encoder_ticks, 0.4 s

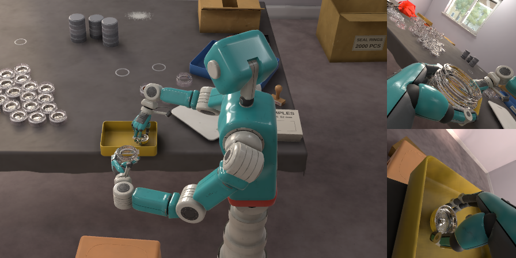R joints 32 41 -7 60 76 -79 -79, 364 -284 25, 0 0 -100, 50 87 0, 34, tips 10 8 82, 16 52 83, 4 53 83, -7 27 40, -14 26 36. L joints 33 -5 -10 62 90 -67 1, 377 -75 130, -42 -91 0, -91 42 3, 58, tips 9 1 82, 14 -69 82, 3 -64 83, -8 -59 80, -18 -59 72. Torso joints 313. Camera 132 1244 1311, 3 -78 -63, -100 -7 4
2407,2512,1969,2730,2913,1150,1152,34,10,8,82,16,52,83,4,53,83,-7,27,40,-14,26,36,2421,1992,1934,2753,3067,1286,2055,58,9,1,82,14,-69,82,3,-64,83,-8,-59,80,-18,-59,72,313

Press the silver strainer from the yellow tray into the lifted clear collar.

2415,2570,1991,2943,2937,1050,1341,31,10,10,82,16,51,83,5,52,83,-7,27,41,-14,26,37,2421,1992,1935,2753,3067,1286,2055,43,12,-38,77,13,-43,84,3,-45,80,-8,-60,80,-19,-60,72,313
